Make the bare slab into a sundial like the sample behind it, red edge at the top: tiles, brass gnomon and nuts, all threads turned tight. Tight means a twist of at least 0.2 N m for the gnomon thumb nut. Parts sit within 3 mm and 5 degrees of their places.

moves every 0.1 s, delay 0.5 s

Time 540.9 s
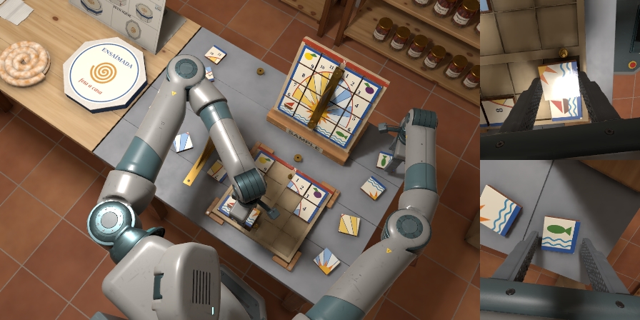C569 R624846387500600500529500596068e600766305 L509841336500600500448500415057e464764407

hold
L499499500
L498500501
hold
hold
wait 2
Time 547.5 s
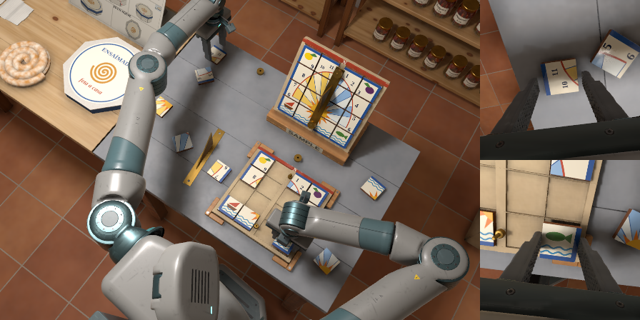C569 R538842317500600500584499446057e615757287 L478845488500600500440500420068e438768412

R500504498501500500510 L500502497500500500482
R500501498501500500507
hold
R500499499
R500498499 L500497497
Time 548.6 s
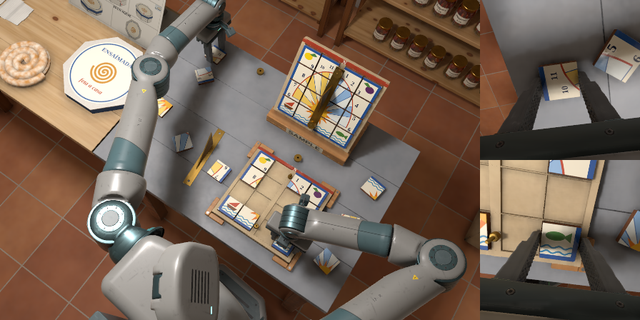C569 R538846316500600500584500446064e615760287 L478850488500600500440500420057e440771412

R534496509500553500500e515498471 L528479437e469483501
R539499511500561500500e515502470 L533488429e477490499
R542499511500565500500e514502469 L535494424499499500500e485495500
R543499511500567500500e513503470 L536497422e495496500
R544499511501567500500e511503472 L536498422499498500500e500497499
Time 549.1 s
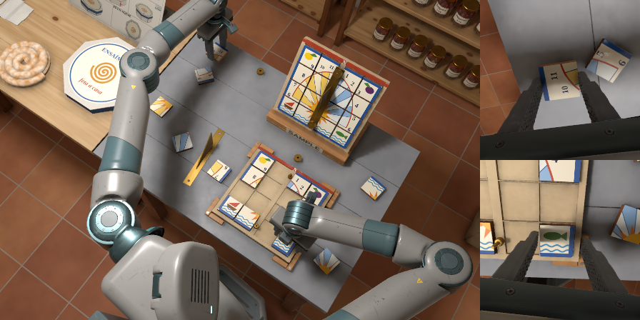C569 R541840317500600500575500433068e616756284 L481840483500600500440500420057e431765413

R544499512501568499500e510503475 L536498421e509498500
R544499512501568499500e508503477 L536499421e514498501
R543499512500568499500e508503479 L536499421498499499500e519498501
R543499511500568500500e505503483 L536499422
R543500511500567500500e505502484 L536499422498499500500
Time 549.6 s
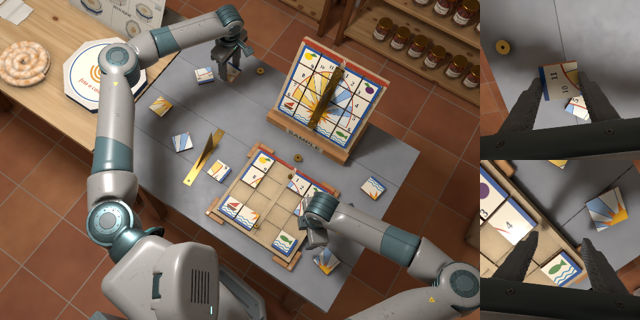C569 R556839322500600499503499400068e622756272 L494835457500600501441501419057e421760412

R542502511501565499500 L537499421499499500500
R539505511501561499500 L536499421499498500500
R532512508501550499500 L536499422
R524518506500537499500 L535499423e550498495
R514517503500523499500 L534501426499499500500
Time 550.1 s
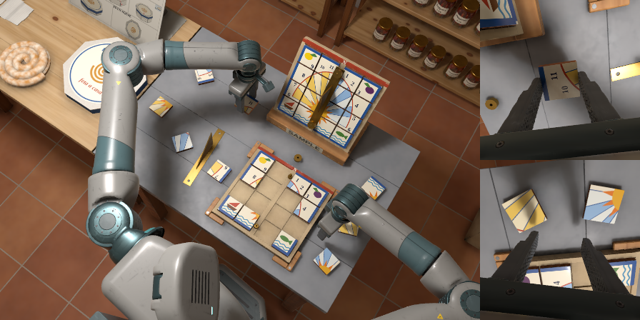C569 R573839328500600499421499439068e626757263 L508835427500600501443501418057e424758412

R507511501 L532505430
L526512443
L519518457
L511517473
hold
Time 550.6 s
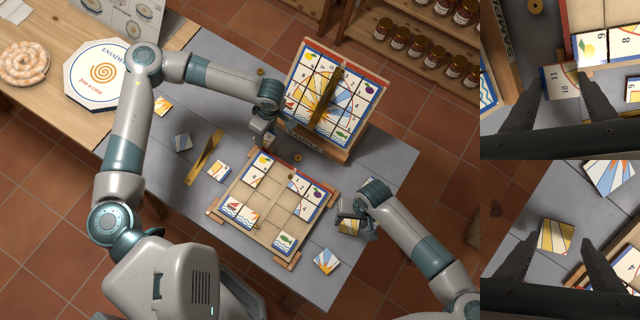C569 R588843332500600500401500513068e627760258 L524835397500600500444500417057e440758412

L501504494
L499501498500499500500
R499499500
hold
hold
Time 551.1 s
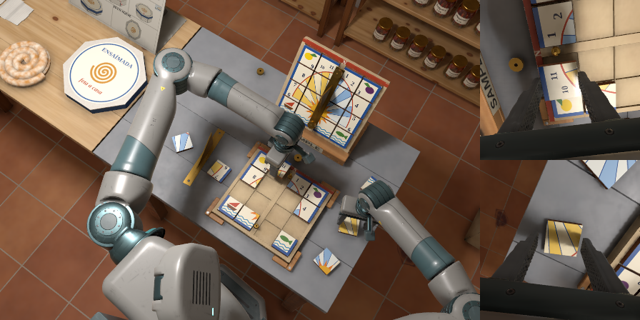C569 R590846332500600500403500523068e627761258 L534840375500600500445500416057e457760409

hold
L499499500
R498499500 L498499501
L498500502
hold
hold
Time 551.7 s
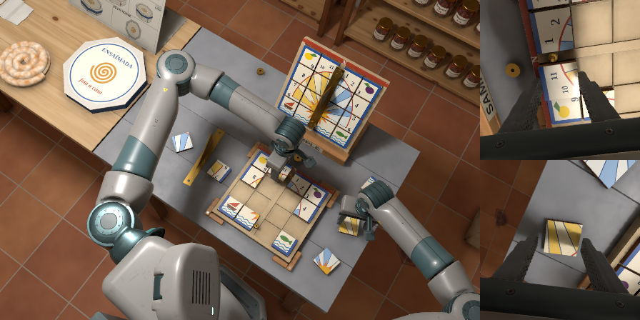C569 R590846333500600500403500523068e627761258 L535841374500600500446500416057e458761409

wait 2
R498504500 L499504498
R496510500 L499510498
R496512500 L499513498
R497511500 L499511499
L499507499
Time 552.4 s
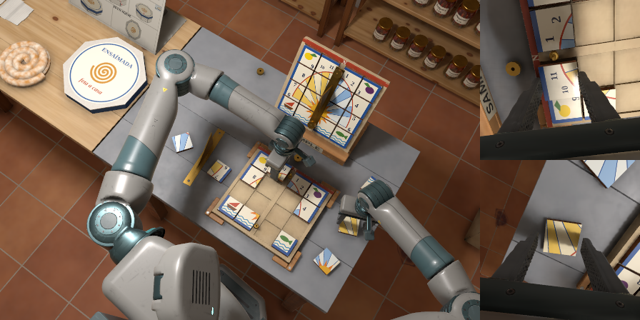C569 R589846333500600500403500523068e627761259 L534841375500600500446500416057e458761409

R499503500501500500482 L499503499500500499510
L499501499500500499507
L499500499
hold
R500499499 L500498499
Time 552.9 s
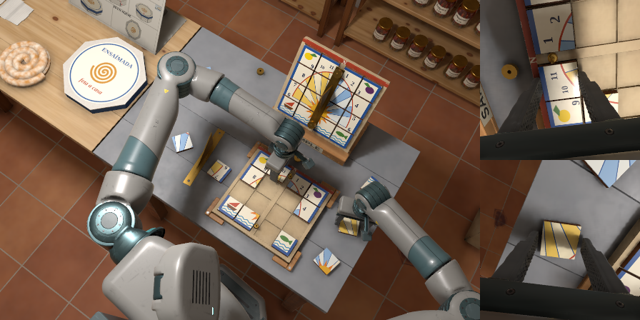C569 R589849333500600500403500523068e627763259 L534845374500600500446500416057e458763409

R500492499500500500490 L500492499
R498483500e499489502 L498484500500500500504
R491470504500501500500e498482507 L491472504500498500500
R480462508500503500500e495478515 L481465511500494500500
R464463516499505500500e490479530 L464466521500488500500
R450469523499508500500 L449473529500482500500
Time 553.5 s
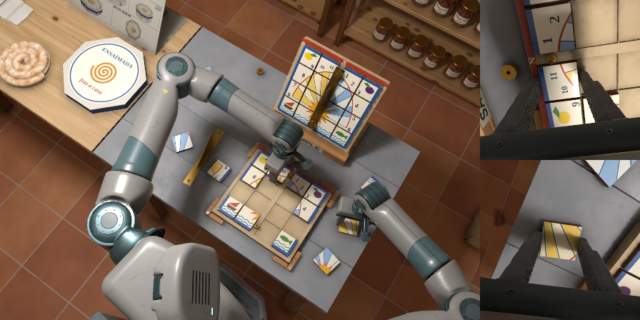C569 R588850333500600500403500523057e627764259 L534846374501600500446500416064e458764409

R438479529499509500500 L437483535500478500500e431488508
R431489531500511500500 L430491536500476501500e422494506
R428496532500511500500 L426497534500475501500e421500501
R427498532501511500500 L425498531500474501500e419502496
R427499532501511500500 L423499527500474501500e416504491
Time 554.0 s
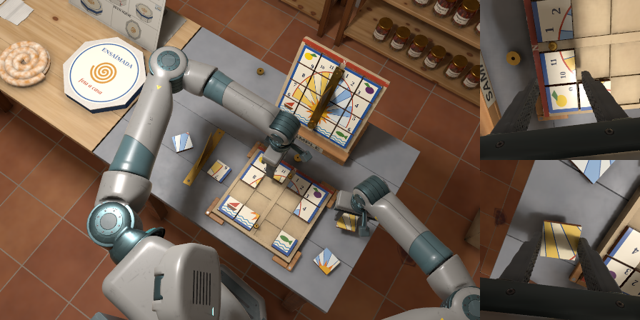C569 R584840335500600500403500526057e626758263 L530836377500600500450500413068e452758411

R428499532501511500500 L422499523500474501500e415505486
R431502531501511501500 L420501519500474501500e416506479
R437506528500510501500 L420505515500474501500e416507474
R449514522500508501500 L422512511500475501500
R464518516501506500500 L429519508500478501500
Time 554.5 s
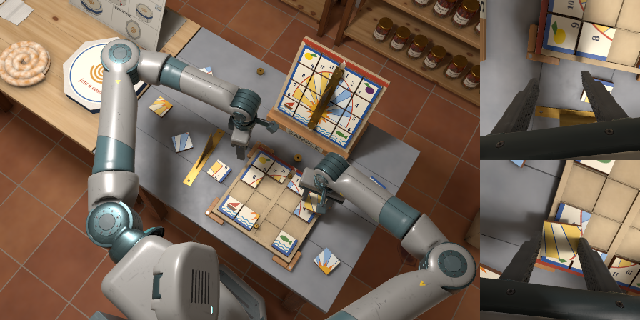C569 R558835347501600499408501539057e615754286 L503832391501600500481500402068e420756412

R479516508 L442529504500482501500
L458534502500487501500
R497503500 L475526501
L488515500
hold
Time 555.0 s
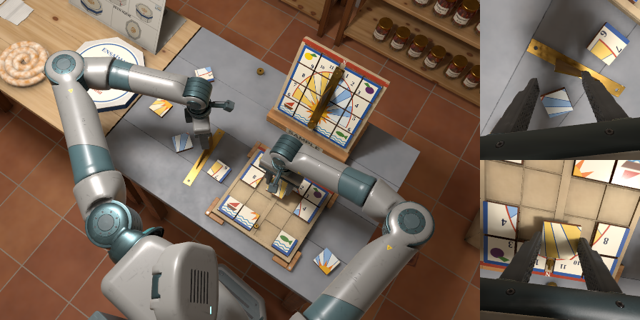C569 R531837359500600499414501552057e597756308 L471834399501600500517500401068e386759403

hold
hold
hold
hold
hold
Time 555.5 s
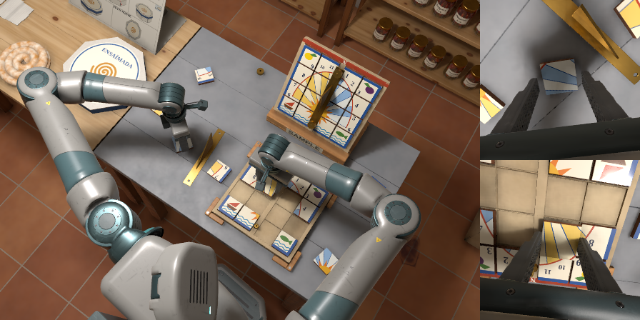C569 R526841361500600500416500554057e593759312 L454845400500600500534500406068e371764395

R501499498 L501498498
R502499498 L502498498
hold
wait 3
R500504498501500502500 L500506499500499499500
R500509498502500504500 L499512499
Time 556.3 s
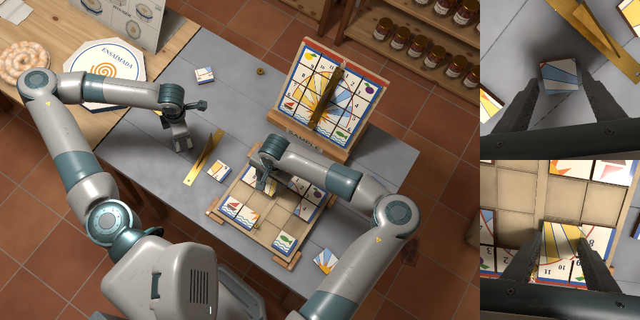C569 R526841361500600500416500554057e593759312 L454845400500600500534500406068e371764394

R500511498503500504500 L499514499
R500510498502500503500 L500512499501499500500
L500507499
R500503498500500501510 L500503499501500500482
R500500499500500500507 L500501498500500500500
hold
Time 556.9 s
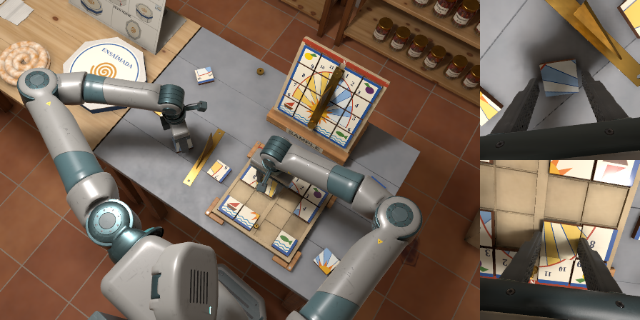C569 R526843361498600501416498554057e594760311 L454847400501600500535499406068e371764395

hold
R500499499 L500498499
R501493498499500498500 L500492499500500500490
R503485498498501496504 L501482497
R510477498498506496500 L506466490500502500500
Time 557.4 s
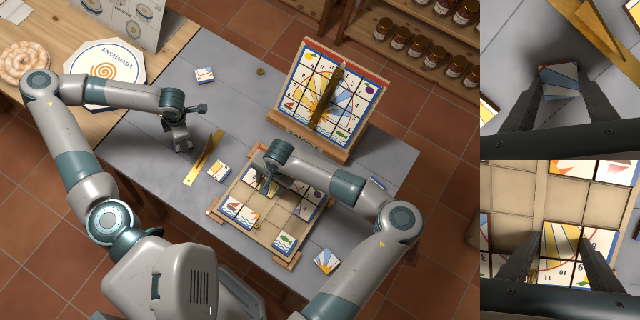C569 R526845361496600502416495554064e596763309 L454850400500600500535500406057e371765395

R521472499498512497500 L514452481500506500500
R540476499499523499500 L528447465500511500500e529481516
R557483499500533500500 L540449452500516501500e546476525
R571491499500541500500 L550460442500519501500
R578496500500546500500 L556471438500521501500
R581497500500548500500e530497462 L560483439499522500500
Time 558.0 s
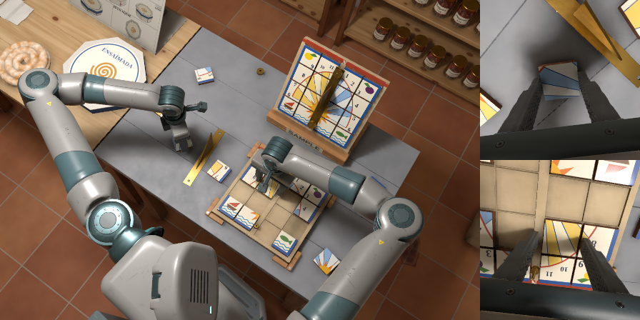C569 R527842361499600501417499556068e595760310 L455846399500600500535500406057e371764395

R581498500500549500500 L563491442499523500500
R582499500500549499500 L567496447499523500500
R582500499500549499500 L571499451499523500500
R583500499500549499500 L575500457499522499500e604496502
R582501499500548499500 L578500462499522499500e598495495
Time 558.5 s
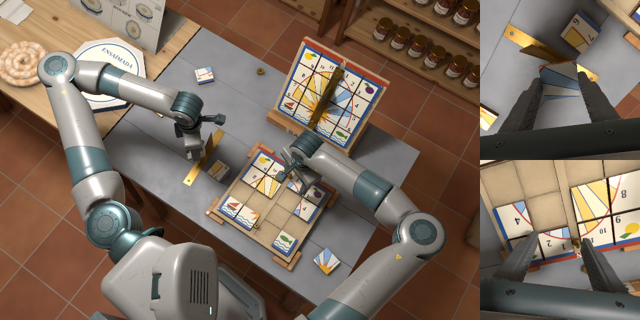C569 R549836362500600500449500586068e605756299 L470828382500600501515501401057e389756404

R578507500501546499500 L581502468500522499500
R572515500501543499500 L583507473500523499500
R557525499501535499500 L582516478500522499500
R542530499500525499500 L577525483500520498500
R524524499500514499500 L562535488500516498500
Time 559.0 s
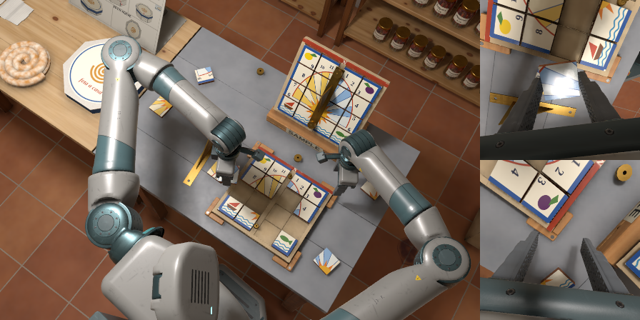C569 R581835363500600499515501599068e615755286 L497826363499600500484500401057e430751412

R511513500500507499500 L545538492500511498500
L525530496500507499500
hold
L504507501
hold
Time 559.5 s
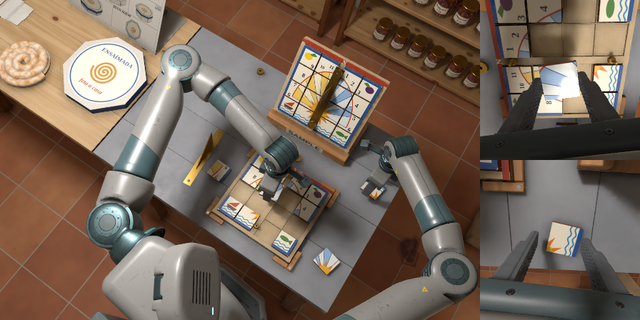C569 R608842363499600500564501576068e619760280 L530830353499600500455499411057e466753406

L500500500
hold
hold
hold
R498499500 L498499500
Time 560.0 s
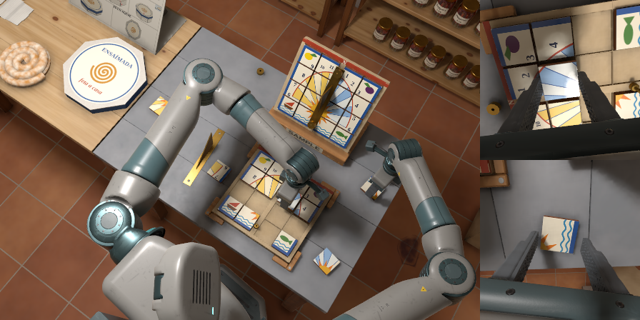C569 R611846363500600500569500572068e619762280 L542841351500600500446500416057e476761403

L497499500
R498499500
hold
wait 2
R497505500 L499504499502500498500
R495510500500499500500 L499509499504500497500
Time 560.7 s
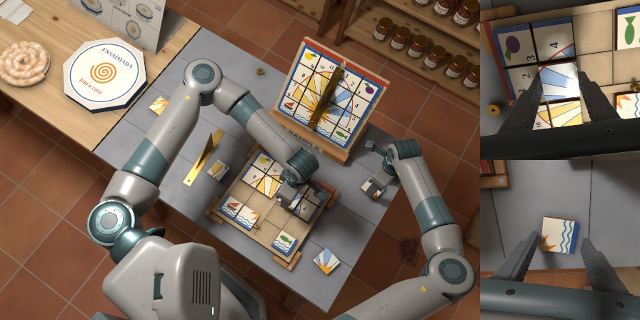C569 R611846364500600500569500572068e618762280 L542841351500600500446500416057e476761403

R495513500 L499512499
R497511500 L500511500e503505499
R498507500 Le502502499
R499503499501500500482 L499503499500499500510
L499500499500499500507
hold
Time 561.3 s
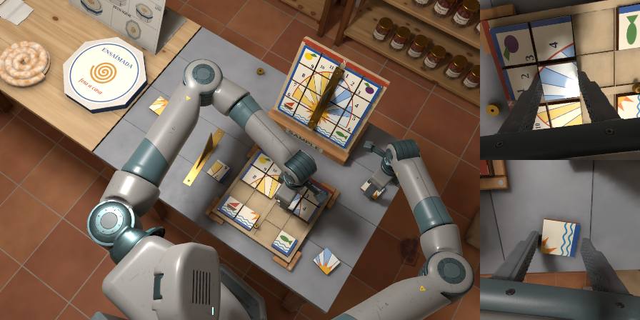C569 R610848364500600500569500573068e618763280 L542843351501600502446503416057e476762403

L499500499500500500500
R499498500 L499499499
R499492500 L498493499498500501500
R498483499500499500490 L497484500497500502504
R492473496500492500500 L493473508497498502500
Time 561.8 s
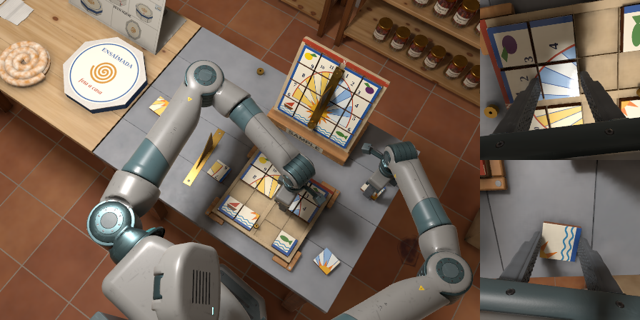C569 R610850364500600500568500573057e618764281 L542845351502600503446504416064e477763402

R483467492500482500500 L487465518498496501500
R468470486500466500500 L476466536499492500500
R455477481499452500500e502484494 L467473551499489500500
R445487477499441500500 L459483564500486500500e433492521
R439493474499435500500 L455492571500485500500e427497519
R437497472499431500500 L453496575500484500500e426499515
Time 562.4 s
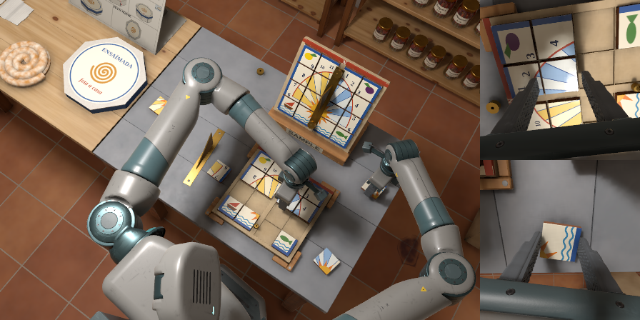C569 R609846363500600500565500576057e619763280 L541840352500600501447501415068e475761403

R436498471499430500500 L452498576500484501500e427502511
R436499471499429501500 L451499576500484501500e433501506
R435499471499429501500 L451499576501484501500
R435499471499429501500 L452499576501484500500
R435499471500429501500 L452499576501484500500
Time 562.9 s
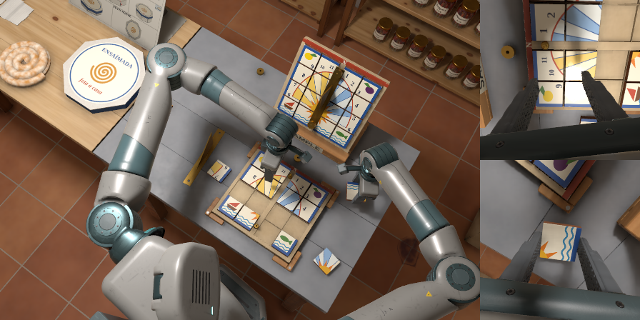C569 R590839355501600500500500600057e620756277 L527832374501600500462500408068e453755410

R436500471500429501500 L452499576501483500500
R436500470499429501500e487500524 L453499575501483500500e461503496
R437500470499429500500e483498529 L453499575501483500500e468502496
R437499471499430500500e479497534 L453500575501484501500e473502495
R440500472499433501500e477500535 L452502576501484501500e480504495
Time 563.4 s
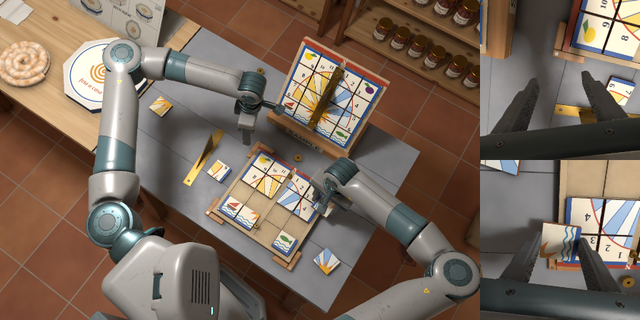C569 R565838344501600500417501555057e619756279 L508831405500600499483499401068e425756412

R445501474499438501500e476501534 L453506575501484501500e488505497
R456505479499450501500 L455514572501484500500e494507499
R468509484500463501500 L459522566501486500500e499513500
R481509490500478501500 L467531552501488500500e505517502
R491505494 L477535538502492501500e509518502
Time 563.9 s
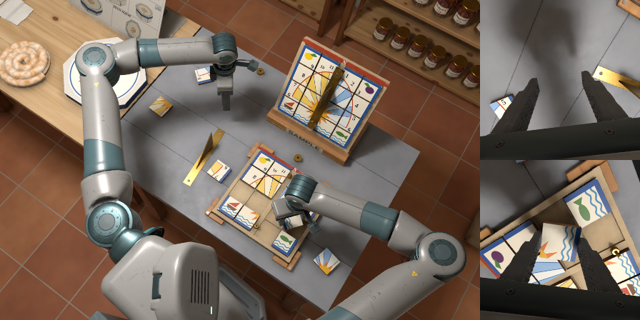C569 R540839332501600500408501461057e613755289 L488832435500600499506499400068e408757410

L487528521502495501500e508512502
Le506507501
hold
L500500500
hold
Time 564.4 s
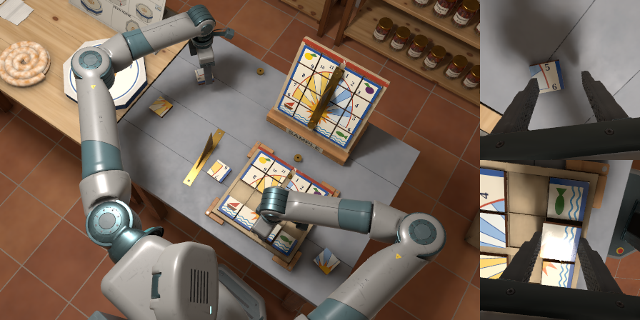C569 R525841325500600500444500417057e604757300 L471840461501600498525498403068e404761409

hold
hold
hold
L501498498
R501500498 L502498498
hold
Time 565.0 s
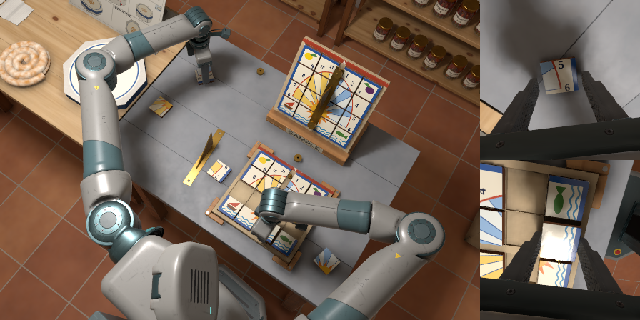C569 R525842325500600500446500416057e604757301 L469845465500600500528500404068e405764410

hold
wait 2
R500504498 L499505498
R501510498 L499511498
R501512498500501500500 L499514499
R501511498 L500512499
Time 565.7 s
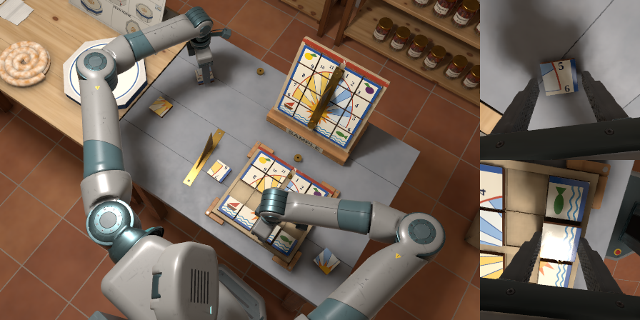C569 R525842325500600500446500416057e604757301 L469845465500600500528500404068e406764410

R501507498 L500507499
R500504498500500500510 L500503498500500500482
R500501498500500500507 L500500498
hold
hold
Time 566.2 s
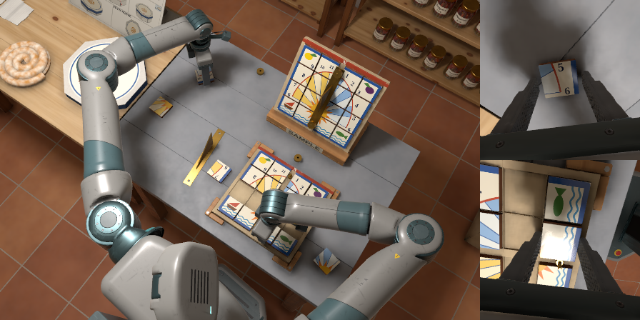C569 R525845325500600500445500416057e604759301 L469849465500600500528500404068e406765410

R500498499 L500498499
R500492499 L500491499
R502483499501499500504 L501483497500499500490
R509470498501496500500 L505472489500498500500
R521459496500491500500 L511467478500497500500
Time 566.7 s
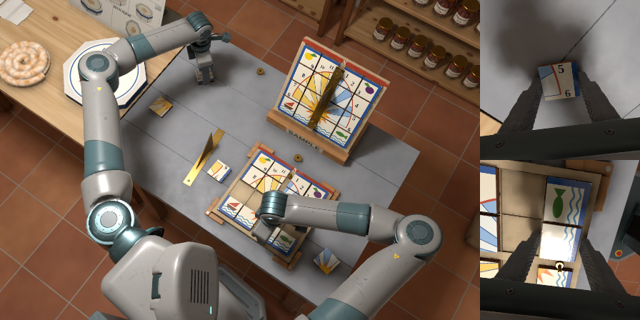C569 R525846325500600500445500416064e604761301 L469850465500600500528500404057e406766410

R538457494500483500500 L521469460500494500500
R555462492500475500500 L531477443500492500500e498489499
R569474491500469500500 L539486429500490500500
R577485490500466500500 L543493421499489500500
R580493490500464499500e533500427 L544497417499488500500e518497503
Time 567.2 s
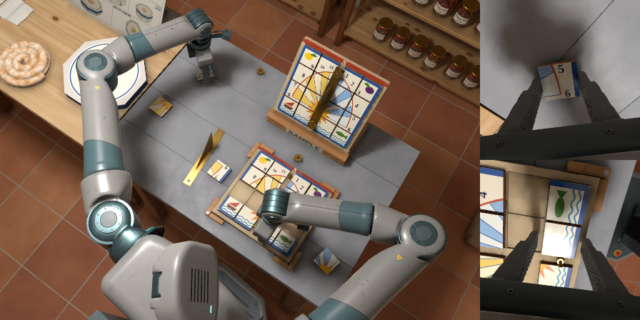C569 R527840325500600500447500415068e605758300 L470845464500600500530500404057e405765410

R581497490500463499500e527503429 L545499416499488500500e525497505
R581498490500463499500e521505434 L544499416499488500500e532497505
R581499489500463499500e517507436 L545499416499488499500e539498507
R582499489500463499500e513507441 L545499415499488499500e546499506
R582499489500463499500 L545499415499488499500e553500505
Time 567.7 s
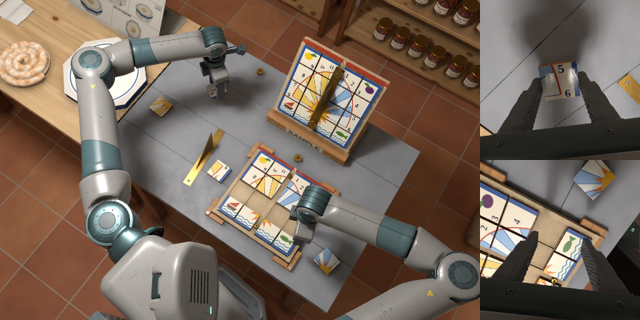C569 R550829322499600500481500402068e619749278 L483838441500600501541501409057e404760409

R582499489500463499500 L545499415499488500500e562498503
R581499490500463499500 L545499416498488500500
R577501490500465499500 L545500416498488500500
R571501491500467499500 L544499416499488500500
R557505493500474499500 L544499416499488500500
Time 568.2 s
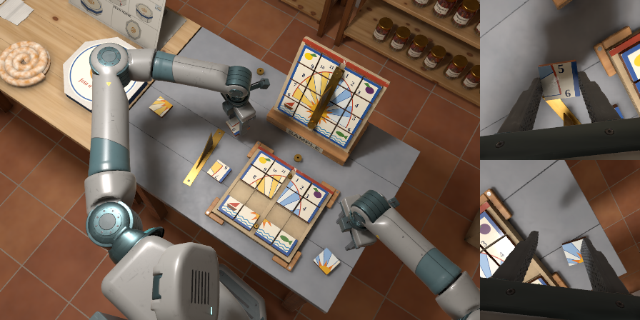C569 R583828320499600500532500405068e628751250 L502838408500600501556501417057e416759412

R541509495500481499500 L544499416499488499500e583501481
R524508497500488498500 L544499417499488499500e585501474
L543499418499488499500e582501470
L540500421500488499500
L537500427500489499500
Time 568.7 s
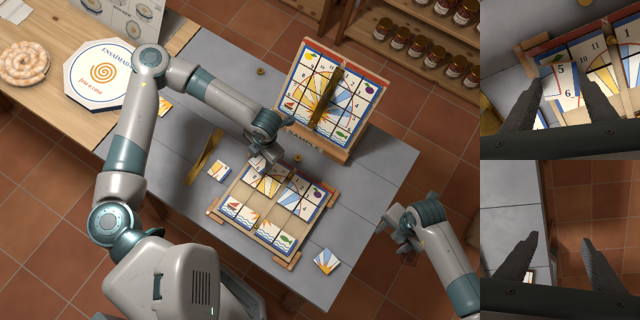C569 R614829316499600500572501431068e630754234 L521838375499600501569501427057e442759412

L530505441500491499500
L521509457499494499500
R498499501 L512509475
hold
hold
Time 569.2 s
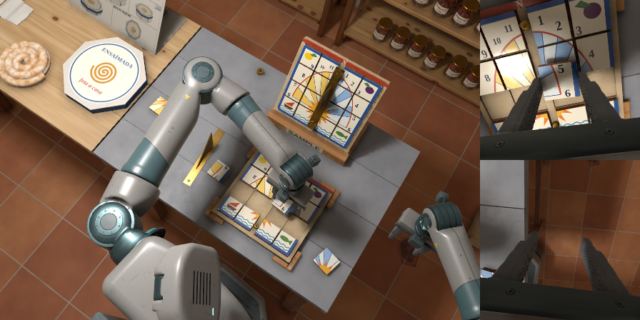C569 R623831315500600500581500441068e631756231 L539838343499600501580501440057e476759403

hold
hold
hold
hold
R498499500 L498499501
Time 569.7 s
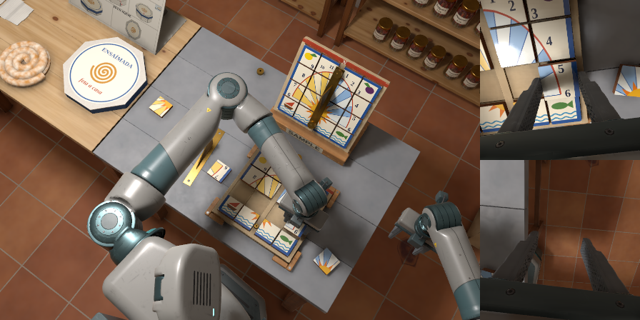C569 R622831316500600500581499441068e631756232 L547841330500600500584500446057e492762393

R497498500 L497499501
L497499501
hold
hold
L498499500
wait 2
L498505499
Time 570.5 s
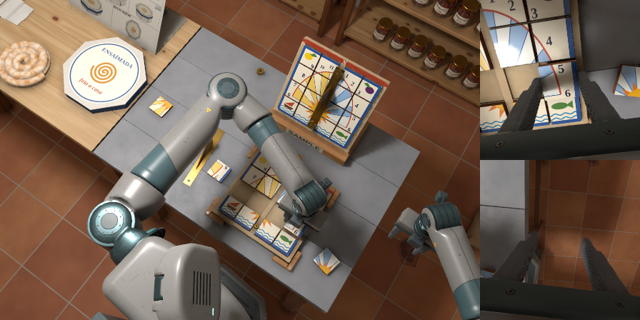C569 R622831316500600500581499441068e631756232 L547841330500600500584500446057e492762394

L498510498
L498513498
R499499500 L499511499
L499507500
L499504500500500500510
L499501500500500500506
hold
